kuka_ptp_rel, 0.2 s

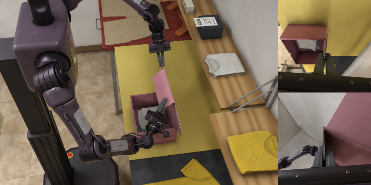R joints 22 31 -75 62 60 52 -49, 517 -90 291, 55 70 46, 65 0 -76, 5. L joints 94 47 -122 84 -37 25 43, 555 188 264, 8 -50 -86, 100 -1 9, 5. Torso joints 944. Base. Camera 272 -982 1397, 9 65 -75, 99 -14 -1

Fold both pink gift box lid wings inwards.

R: PTP_REL {A1 -0.83, A2 -4.62, A3 4.27, A4 -6.73, A5 2.03, A6 6.68, A7 0.84}
R: GRIP(7.2)
L: PTP_REL {A1 0.01, A2 0.03, A3 0.00, A4 0.06, A5 0.00, A6 -0.04, A7 0.01}
L: GRIP(7.4)
